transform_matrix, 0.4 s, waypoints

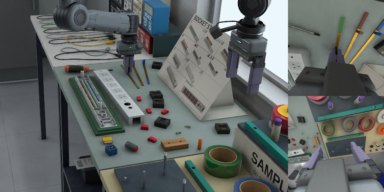R 345 -408 314, 0 0 -100, 0 -100 0, 94. L 308 376 24, 0 0 -100, 100 -2 0, 8. Base. Camera -280 -1317 786, 33 83 -44, 94 -34 5
right matrix: 1.000 0.000 0.000 0.345 0.000 -1.000 0.000 -0.408 0.000 0.000 -1.000 0.314; gripper: 0.094
left matrix: 0.022 1.000 0.001 0.308 1.000 -0.022 -0.002 0.376 -0.002 0.001 -1.000 0.024; gripper: 0.008
base: 0.000 0.000 0.000

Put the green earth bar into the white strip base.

left matrix: 0.078 0.997 0.002 0.302 0.997 -0.078 -0.001 0.371 -0.001 0.002 -1.000 0.069; gripper: 0.000
